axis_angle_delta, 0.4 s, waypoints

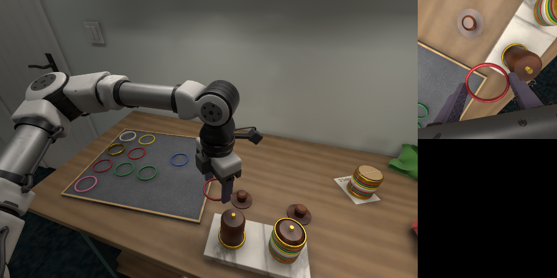R 597 -233 147, 0 1 -100, -64 -77 -1, 67. Base. Camera 285 -335 538, 75 29 -60, 34 -94 -2

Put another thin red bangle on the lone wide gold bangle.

position: -4.5 -5.3 0.1; rotation: -0.90 0.37 -0.24 0.2; gripper: 6.2
base: 0.0 0.0 0.0
